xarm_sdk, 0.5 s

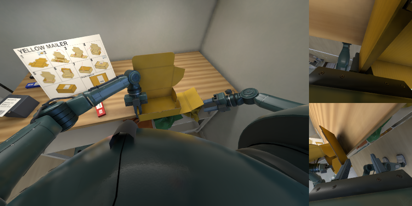R 373 -377 795, 33 66 -67, -30 -60 -74, 60. L 396 6 807, -46 2 -89, -3 -100 -1, 9. Base. Head -13 54. Camera 99 -15 1302, 58 -13 -80, -22 -98 0
right.set_servo_cartesian([373.2, -376.6, 795.4, -132.3, 0.1, -26.5])
right.set_gripper_position(460)
left.set_servo_cartesian([395.5, 6.3, 806.8, -179.7, 27.3, -1.5])
left.set_gripper_position(71)
base.move(0.0, 0.0, 0.0)
head.move(-12.6, 53.7)

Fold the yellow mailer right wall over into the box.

right.set_servo_cartesian([387.7, -316.3, 862.1, -130.5, 0.3, -17.9])
right.set_gripper_position(567)
left.set_servo_cartesian([391.8, 4.2, 797.6, -180.2, 29.1, -1.9])
left.set_gripper_position(0)
base.move(0.0, -0.1, 0.0)
